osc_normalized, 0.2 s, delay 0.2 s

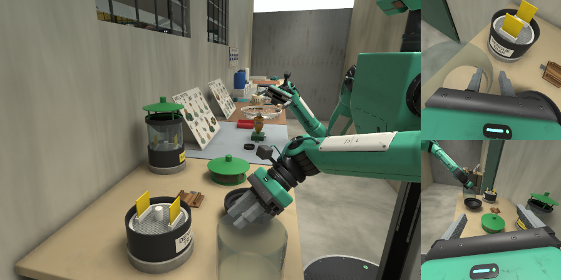R 438 -223 1112, 42 91 -7, 84 -36 40, 110. L 569 388 944, 71 25 -66, 33 -94 0, 36. Base. Camera 567 873 1290, 12 -94 -32, -99 -12 -1

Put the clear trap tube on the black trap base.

[0.000, 0.000, 0.000, 0.000, 0.000, 0.000, -1.00, 0.000, 0.000, 0.000, 0.000, 0.000, 0.000, 0.99, 0.000, 0.000, 0.000]
